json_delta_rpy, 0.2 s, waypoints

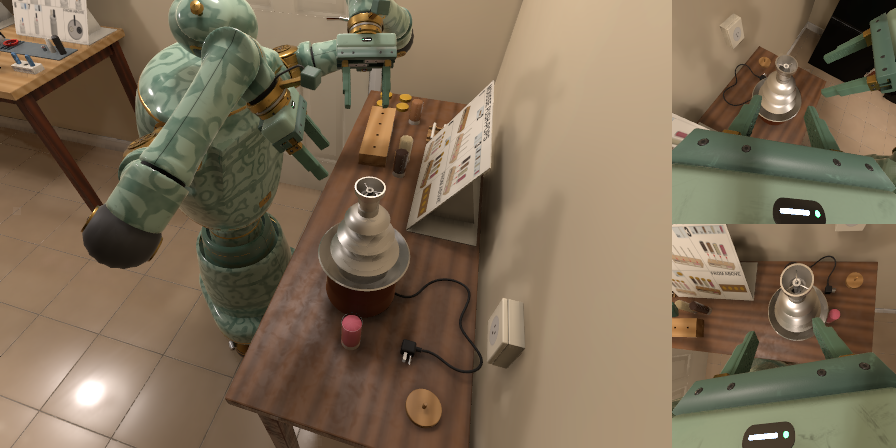R 448 -149 381, 51 26 -82, 46 -89 1, 76. L 468 -6 423, 38 -67 -64, -87 -48 -1, 61. Base. Camera 721 -605 792, -31 59 -74, 88 47 0

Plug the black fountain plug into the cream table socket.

{"right": {"position": {"x": 0.1, "y": 0.6, "z": -0.4}}, "left": {"position": {"x": -0.1, "y": -0.3, "z": 0.0}}, "base": {"forward": 0.0, "left": -4.6, "turn_left": 0.2}}
